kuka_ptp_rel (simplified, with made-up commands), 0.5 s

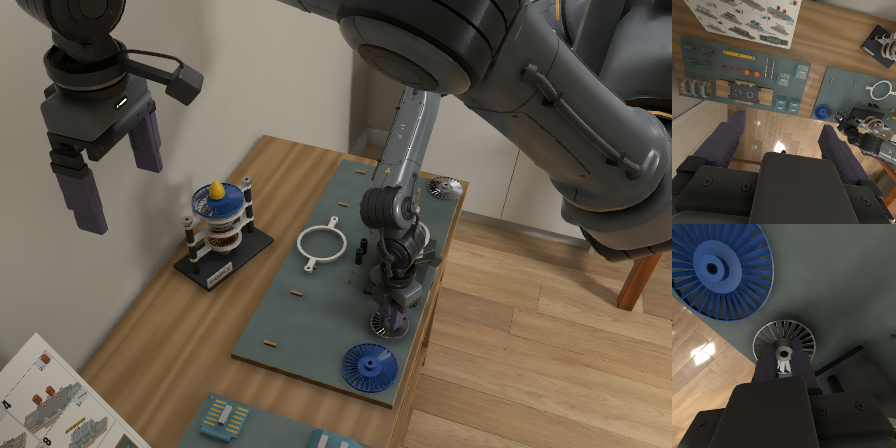R joints 62 9 -119 86 -55 -26 107, 309 -25 45, 0 0 -100, 86 -51 0, 20. L joints 143 30 -145 75 -84 47 115, 540 374 625, 0 0 -100, 0 -100 0, 94. Torso joints 775. Base. Camera 180 779 1042, 22 -70 -68, -95 -32 3

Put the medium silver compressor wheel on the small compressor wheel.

R: PTP_REL {A1 8.29, A2 3.81, A3 5.04, A4 15.08, A5 -10.67, A6 1.27, A7 11.44}
R: GRIP(0.5)
L: PTP_REL {A1 -0.01, A2 0.08, A3 0.04, A4 0.12, A5 0.04, A6 -0.08, A7 0.09}
